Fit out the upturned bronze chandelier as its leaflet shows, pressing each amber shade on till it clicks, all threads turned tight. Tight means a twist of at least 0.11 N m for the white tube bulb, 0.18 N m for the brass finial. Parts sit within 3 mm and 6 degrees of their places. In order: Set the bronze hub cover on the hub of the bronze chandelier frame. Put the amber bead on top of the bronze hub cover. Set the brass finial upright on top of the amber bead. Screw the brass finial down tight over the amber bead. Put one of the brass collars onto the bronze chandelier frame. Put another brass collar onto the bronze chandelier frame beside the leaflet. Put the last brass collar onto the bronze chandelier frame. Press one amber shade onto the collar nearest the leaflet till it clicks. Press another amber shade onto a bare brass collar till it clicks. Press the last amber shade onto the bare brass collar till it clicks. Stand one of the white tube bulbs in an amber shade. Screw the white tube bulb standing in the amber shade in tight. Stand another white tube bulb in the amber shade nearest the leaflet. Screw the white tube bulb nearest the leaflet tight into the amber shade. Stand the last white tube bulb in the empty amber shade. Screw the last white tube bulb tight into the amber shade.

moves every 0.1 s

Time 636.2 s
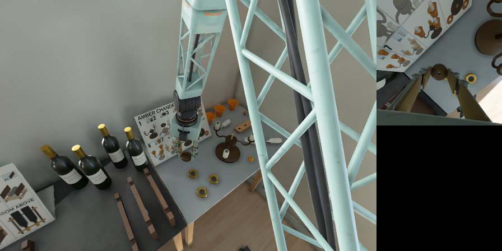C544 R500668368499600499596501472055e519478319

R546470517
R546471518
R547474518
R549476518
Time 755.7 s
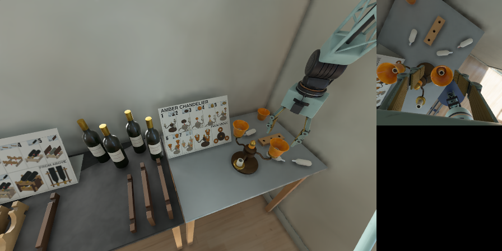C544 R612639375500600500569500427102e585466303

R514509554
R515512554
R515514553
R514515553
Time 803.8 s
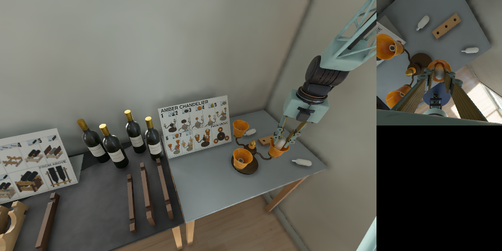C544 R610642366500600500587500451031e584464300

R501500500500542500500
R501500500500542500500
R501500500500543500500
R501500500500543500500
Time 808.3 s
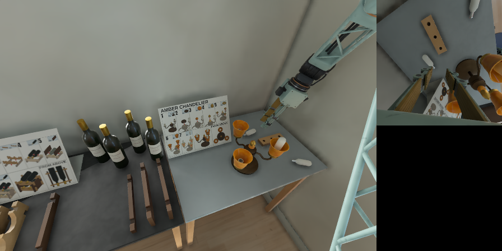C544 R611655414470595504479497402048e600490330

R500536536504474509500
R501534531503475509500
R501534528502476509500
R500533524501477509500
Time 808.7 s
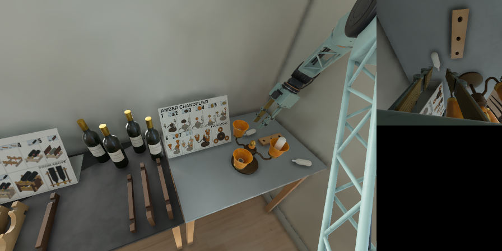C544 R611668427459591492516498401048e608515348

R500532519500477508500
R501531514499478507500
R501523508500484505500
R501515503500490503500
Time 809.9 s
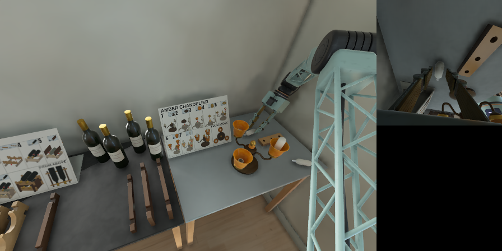C544 R611686432455586476546499411048e612544363

R500517500
R500511500
R500504500
R500502500
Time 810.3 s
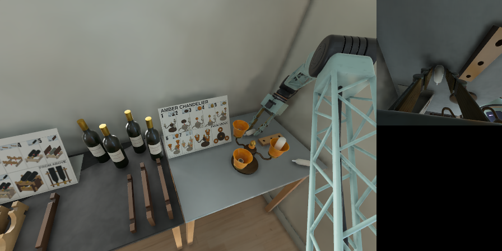C544 R611690432455586477545499411048e613548364

hold
R500500500500500500480
hold
hold
hold
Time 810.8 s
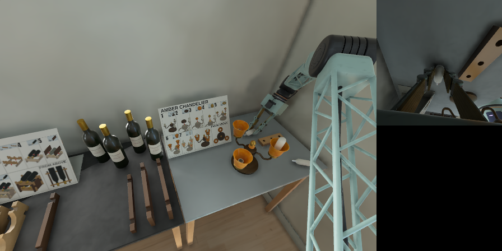C544 R611690432455586477545499411031e613548364

hold
hold
R500494500500500500496
R500488500501499499500
R501485500502494497500
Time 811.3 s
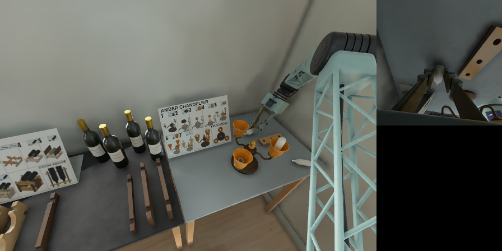C544 R611687432456587477547500412031e612546364

R500486500503489494500
R499484500506482490500
R499480499509476486500
R499474497512472485500
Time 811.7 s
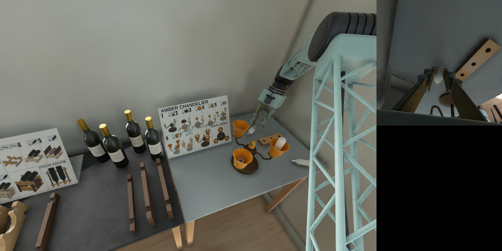C544 R611680432475594477569501428031e603534361

R497471496513471486500
R496467495513471488500
R495463493514472490500
R493460491514472493500
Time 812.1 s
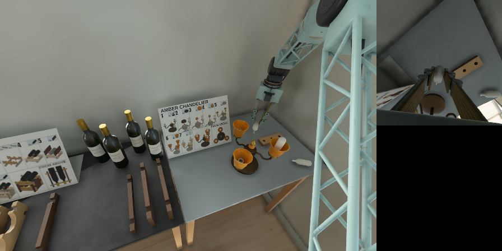C544 R609666429497600492593500462031e590510351

R492457489514473495500
R490454487513474497500
R488451485512475499500
R486449484512476500500
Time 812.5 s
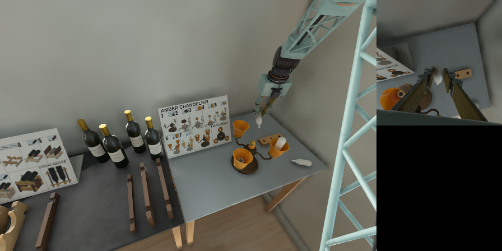C544 R605647424501599513600499500031e582486331

R485450483511477501500
R484452483510479503500
R483455484510480504500
R483457485510482505500
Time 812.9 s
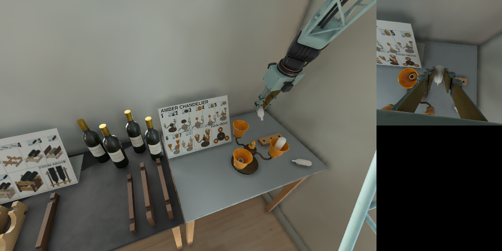C544 R598627417493596529595498530031e579469310

R482457484510483506500
R480457484510484507500
R478457483511484508500
R477457483511483509500
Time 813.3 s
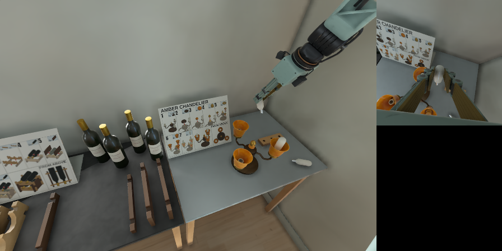C544 R589609409479589541586497551031e577459292

R477465483511482511500
R478476485510481512500
R481489488511480513500
R483502490511478515500
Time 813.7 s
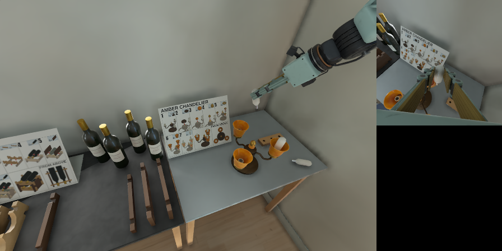C544 R580600402456578545569498572031e580456284

R487515492510478516500
R491527495508479516500
R494534496507480515500
R495538498506481514500
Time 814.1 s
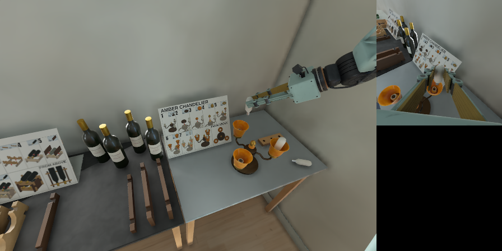C544 R576612399430562536545499589031e596467300

R497539498504483512500
R499536499503486510500
R500527499502491507500
R500515500501495504500
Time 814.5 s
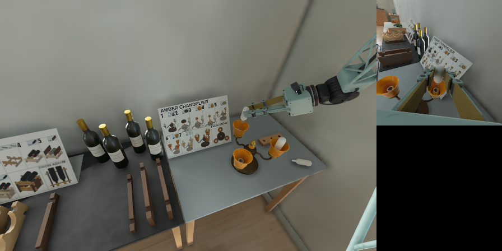C544 R576625399417550524528500596031e610485318

R499505499
hold
hold
hold
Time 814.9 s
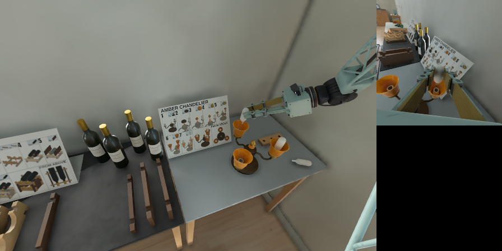C544 R576625399417550524528500596031e611487320

R500507501
R500514501
R500520501
R501522499
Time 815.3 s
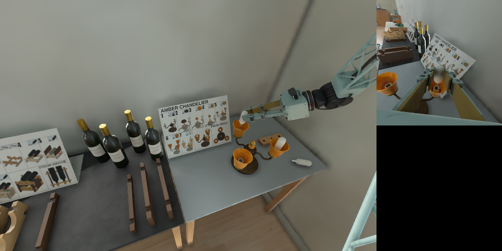C544 R576631399417550523527500596031e613490323

R501521500
R500517500
R500512500
R500508500
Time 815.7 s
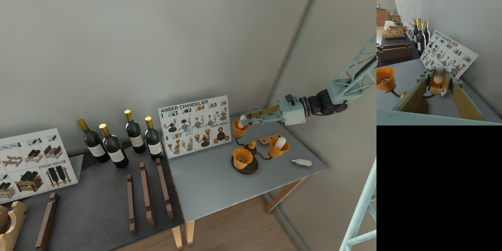C544 R576638399417550524527500596031e615495326

R500506500
R500506500
R500506500
R500506500
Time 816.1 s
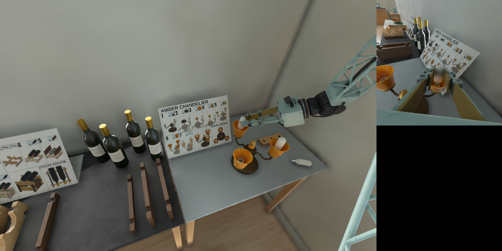C544 R576640399417550524528500596031e616496328

R500504500500500500505
hold
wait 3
R500502499500500499512
hold
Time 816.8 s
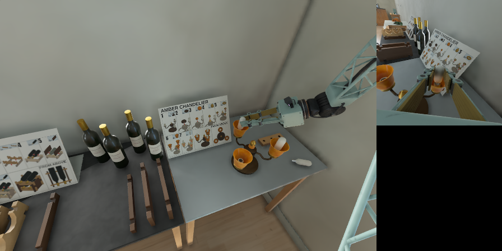C544 R576641399417549524528500596031e616496328

hold
R500501500
hold
hold
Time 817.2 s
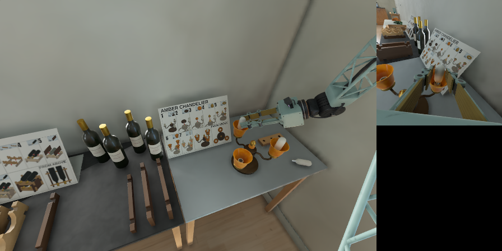C544 R576641399417550524528500596043e616496328

R500499501499496496500
R499497501497490490500
R497496503497482482500
R496497503497476474500
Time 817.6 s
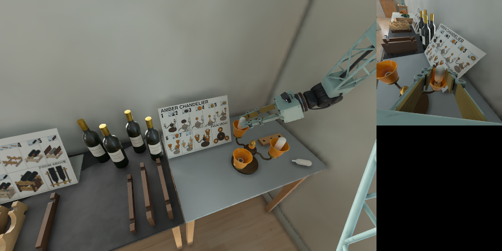C544 R575640399421561512514500599043e609493328

R496498504500472469500
R496498503503471467500
R496498502506470467500
R495499501509470469500
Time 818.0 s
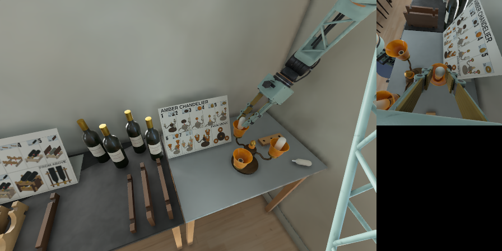C544 R574640400455588488473499596043e587484328

R495499501512468472500
R496500500513465476500
R496500500513463482500
R497501499512461487500
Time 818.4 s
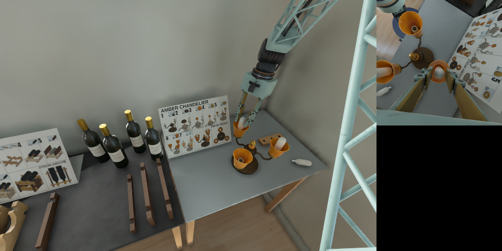C544 R572640401491599493430499571043e568475321

R499500498509464492500
R499500499505472496500
R500500500502483498500
R500500500
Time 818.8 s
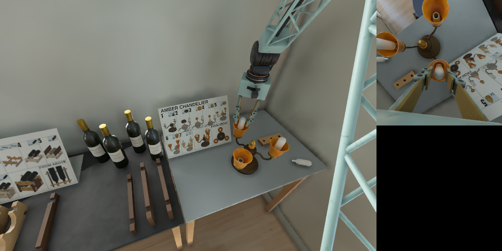C544 R572640400500600500407500537043e564472317

R500500499500499500500
R500500500
hold
hold
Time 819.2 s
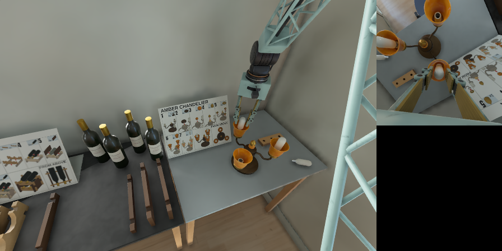C544 R572640400500600500407500536043e564472317

R501500500
R501500500500500500485
hold
hold
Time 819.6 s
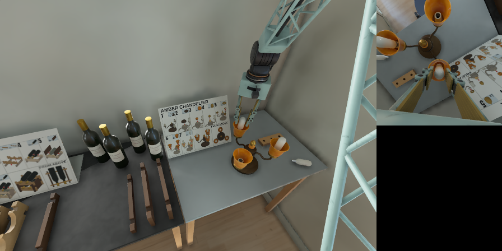C544 R572640400500600500407500536034e564472317

hold
R500500500500500500494
hold
R500500500500509500500
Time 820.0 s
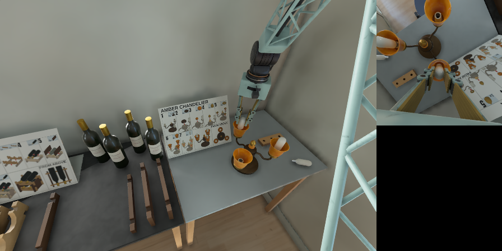C544 R572640400500600500407500537030e564472317

R500500500500526500500
R500500500500538500500
R500500500500541500500
R500500500500541500500
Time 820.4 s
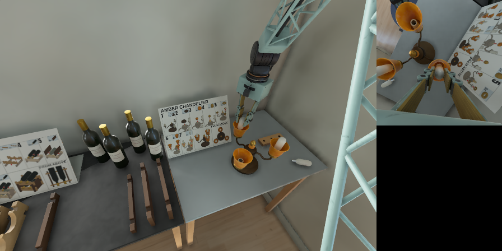C544 R572640400500600500439500579030e564472317

R500500500500541500500
R500500500500541500500
R500500500500542500500
R500501500500542500500
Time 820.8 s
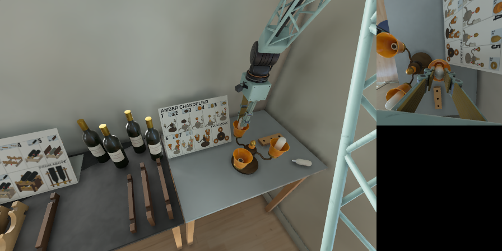C544 R572640400500600500496500600030e564472317

R500501500500541500500
R500501500500541500500
R500501500500542500500
R500501500500542500500
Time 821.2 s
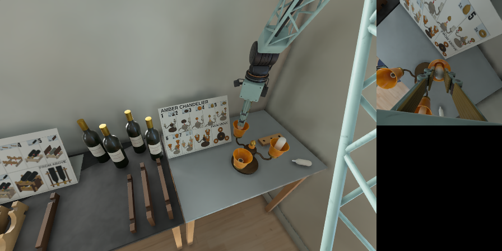C544 R572640400501600500554499584030e563472317

R500501500500541500500
R500501500500541500500
R500501500500541500500
R500501500500542501500
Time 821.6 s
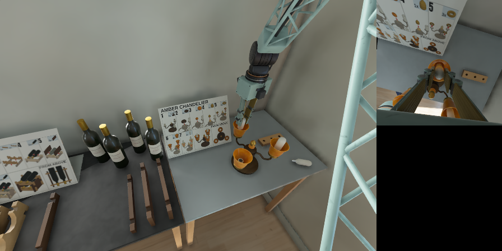C544 R572640400501600500593500538030e563472317

R500501500500542500500
R500501500500541500500
R500501500500541500500
R500501500500542500500
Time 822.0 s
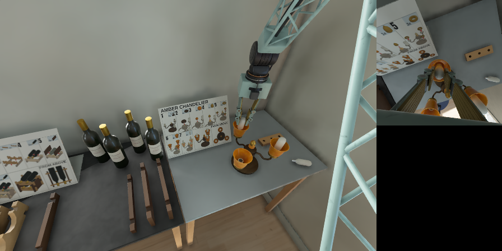C544 R572640400500600500597499477030e563472318

R500501500500542500500
R500501500500541500500
R500501500500541500500
R500501500500541500500
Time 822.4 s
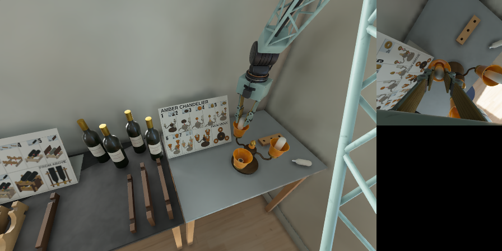C544 R572640400500600500567500425030e564472318

R500501500500542500500
R500501500500542500500
R500501500500542500500
R500501500500541500500
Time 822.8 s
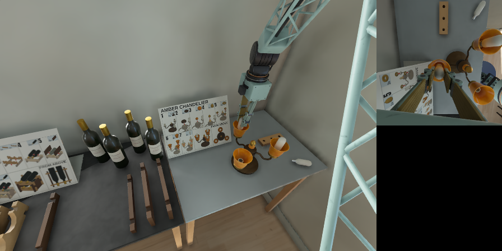C544 R572640400500600499511499401030e564472318

R500501500500541500500
R500501500500541500500
R500501500500542500500
R500501500501542500500
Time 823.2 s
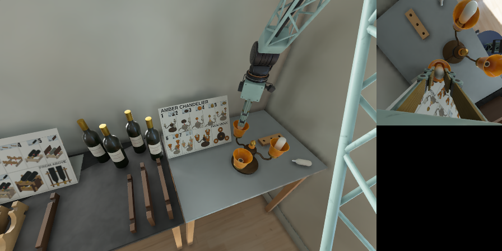C544 R572641400500600500451500413030e564472318

R500501500500541500500
R500501500500541500500
R500501500500541500500
R500501500500542500500
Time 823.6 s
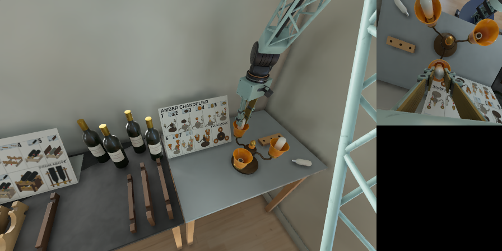C544 R572641400500600500410500456030e564472318

R500501500500539500500
R500501500500524500500
R500501500500509500500
hold
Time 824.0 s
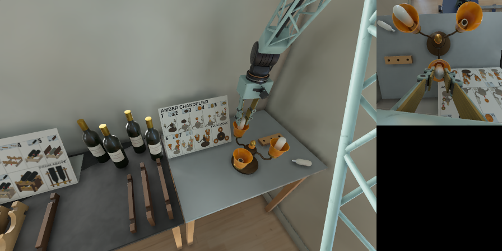C544 R572641400500600500401500485030e564472318

hold
R500501500500499500510
hold
hold
hold
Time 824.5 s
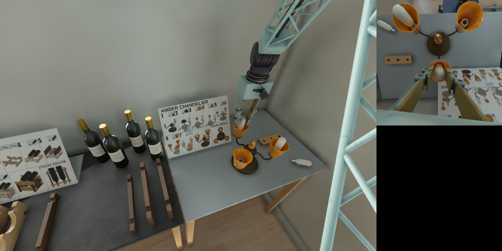C544 R572641400500600500401500484041e564472318

R500499501500497500500
R500499501500483500500
R500500500500468500500
R500500499500460500500
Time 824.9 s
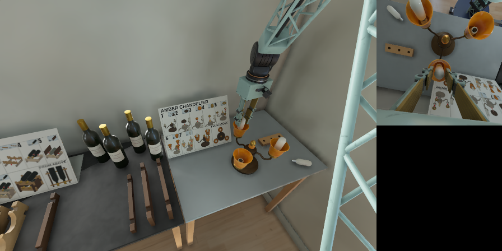C544 R572641400500600500411500455041e564472318

R500500500500459500500
R500500500500459500500
R500500500500459500500
R500500500500459500500
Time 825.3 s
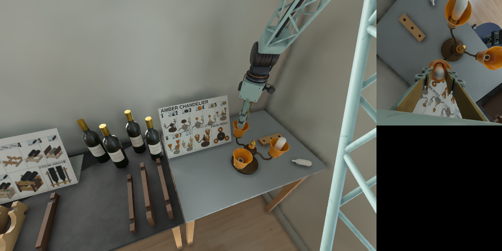C544 R572641400500600500453500412041e564472318

R500500500500459500500
R500500500500459500500
R500500500500458500500
R500500500500458500500
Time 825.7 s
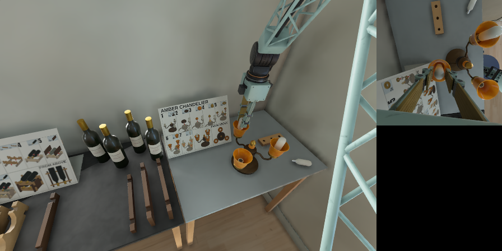C544 R572641400500600500513500401041e564472318

R500500500500458500500
R500500500500458500500
R500500500500457500500
R500500500500457500500
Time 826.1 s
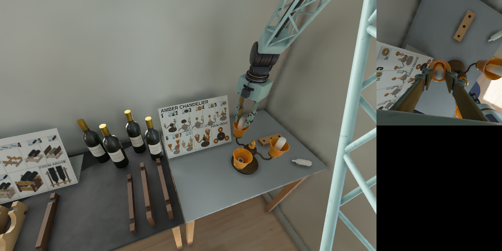C544 R572641400500600500569500427041e564472318

R500500500500458500500
R500500500500458500500
R500500500500458500500
R500500500500459500500
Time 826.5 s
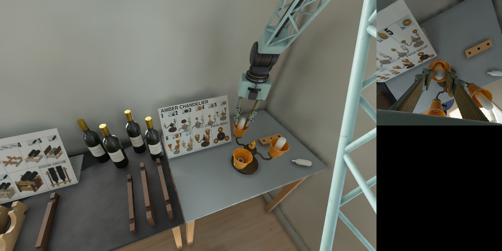C544 R572641400500600500598500481041e564472318

R500500500500459500500
R500500500500459500500
R500500500500459500500
R500500500500459500500
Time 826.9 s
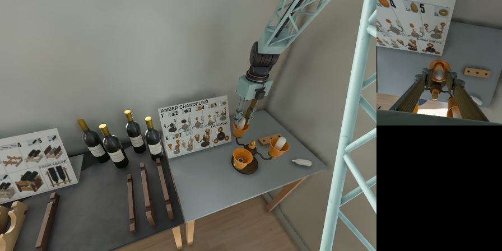C544 R572641400500600500592500540041e564472318

R500500500500459500500
R500500500500460500500
R500500500500460500500
R500501500500459500500
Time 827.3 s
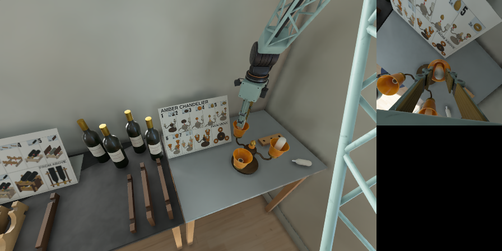C544 R572641400500600500553500585041e564472318

R500500500500459500500
R500500500500459500500
R500500500500460500500
R500500500500465500500
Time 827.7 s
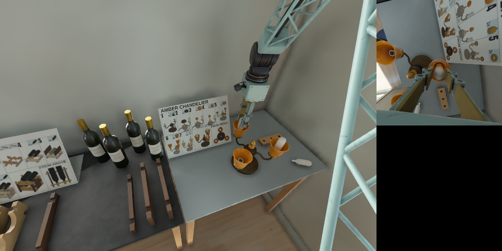C544 R572641400500600500496500600041e564472318

R500500500500479500500
hold
hold
R500500500500501500487
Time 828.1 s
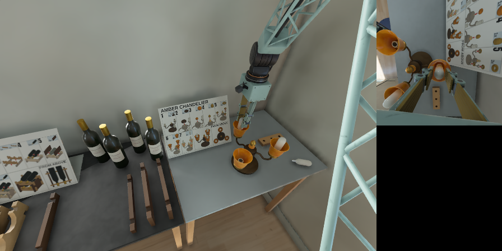C544 R572641400500600500484500599041e564472318

hold
hold
hold
R500500500500505500500
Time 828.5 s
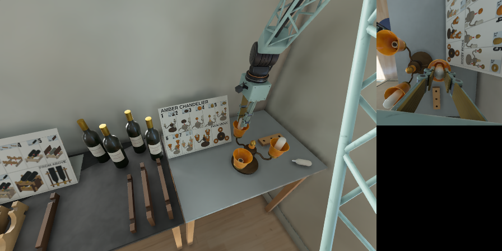C544 R572641400500600500485500599031e564472318

R500500500501520500500
R500500500501534500495
R500500500500540500500
R500500500500541500500
